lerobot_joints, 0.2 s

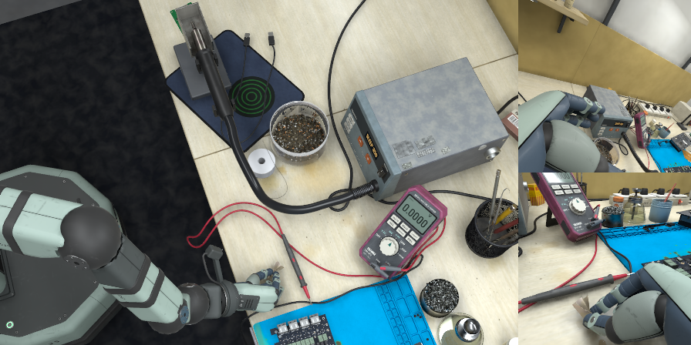R joints 102 31 -19 81 -40 30 28, 570 -423 11, 50 51 -71, 71 -70 0, 0, tips 14 32 105, 14 44 106, 6 36 60, -8 34 53. L joints 143 46 27 104 -18 -17 23, 543 105 382, -7 -97 -23, -99 4 14, 81, tips 13 10 103, 18 -89 104, 3 -89 105, -11 -90 102. Torso joints 679. Camera 461 -757 1355, 11 37 -92, 94 -33 -3
{"right_j1.pos": 102.3, "right_j2.pos": 31.3, "right_j3.pos": -19.4, "right_j4.pos": 80.9, "right_j5.pos": -40.4, "right_j6.pos": 29.7, "right_j7.pos": 27.7, "right_grip.pos": 0, "right_thumb_x.pos": 13.9, "right_thumb_y.pos": 31.9, "right_thumb_z.pos": 104.6, "right_index_x.pos": 13.8, "right_index_y.pos": 43.8, "right_index_z.pos": 105.6, "right_middle_x.pos": 5.6, "right_middle_y.pos": 36.4, "right_middle_z.pos": 60.4, "right_ring_x.pos": -8.2, "right_ring_y.pos": 33.8, "right_ring_z.pos": 53.5, "left_j1.pos": 142.8, "left_j2.pos": 46.3, "left_j3.pos": 26.9, "left_j4.pos": 104.0, "left_j5.pos": -18.2, "left_j6.pos": -17.0, "left_j7.pos": 23.5, "left_grip.pos": 100, "left_thumb_x.pos": 12.6, "left_thumb_y.pos": 10.3, "left_thumb_z.pos": 103.3, "left_index_x.pos": 17.8, "left_index_y.pos": -89.0, "left_index_z.pos": 104.3, "left_middle_x.pos": 3.3, "left_middle_y.pos": -89.5, "left_middle_z.pos": 105.3, "left_ring_x.pos": -10.6, "left_ring_y.pos": -90.1, "left_ring_z.pos": 102.1, "t1.pos": 679.1}

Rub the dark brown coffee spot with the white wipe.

{"right_j1.pos": 102.6, "right_j2.pos": 31.7, "right_j3.pos": -20.1, "right_j4.pos": 82.2, "right_j5.pos": -41.6, "right_j6.pos": 30.3, "right_j7.pos": 26.5, "right_grip.pos": 1, "right_thumb_x.pos": 12.6, "right_thumb_y.pos": 33.7, "right_thumb_z.pos": 103.6, "right_index_x.pos": 13.8, "right_index_y.pos": 41.1, "right_index_z.pos": 104.8, "right_middle_x.pos": 5.6, "right_middle_y.pos": 36.4, "right_middle_z.pos": 60.1, "right_ring_x.pos": -8.3, "right_ring_y.pos": 33.8, "right_ring_z.pos": 53.2, "left_j1.pos": 142.8, "left_j2.pos": 46.3, "left_j3.pos": 26.9, "left_j4.pos": 104.0, "left_j5.pos": -18.2, "left_j6.pos": -17.0, "left_j7.pos": 23.5, "left_grip.pos": 100, "left_thumb_x.pos": 12.6, "left_thumb_y.pos": 10.3, "left_thumb_z.pos": 103.3, "left_index_x.pos": 17.8, "left_index_y.pos": -89.0, "left_index_z.pos": 104.3, "left_middle_x.pos": 3.3, "left_middle_y.pos": -89.5, "left_middle_z.pos": 105.3, "left_ring_x.pos": -10.6, "left_ring_y.pos": -90.1, "left_ring_z.pos": 102.1, "t1.pos": 679.1}
